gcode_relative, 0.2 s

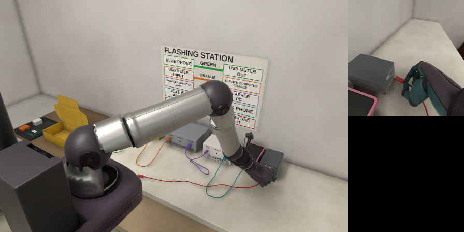R 642 -318 966, 50 1 -86, -2 -100 -2, 0, tips 17 39 106, 19 54 108, 7 45 63, -10 43 57, -22 41 51. Base. Camera -258 -480 1723, 73 50 -47, 56 -83 -2

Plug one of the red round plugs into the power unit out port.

G91 G1 X0.4 Y0.0 Z-0.2 A0.2 B1.7 C0.9 S0.0
